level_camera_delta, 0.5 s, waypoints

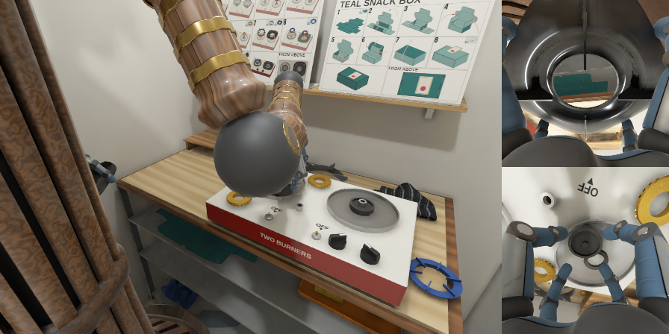R 98 409 695, 0 100 0, -52 0 85, 84, tips 0 -52 179, 52 0 179, 0 52 179, -51 0 179. L -562 417 665, 12 98 13, -99 12 -5, 195, tips 0 126 167, 127 0 167, 0 -127 167, -127 0 167. Base. Camera 1362, -1 47 88, 100 1 0

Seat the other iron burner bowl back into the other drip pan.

R502495495500535500499t500500500i500500500m500500500r499499500 L500499500500500500500t494459511i434499513m501565513r563499512 B500500500
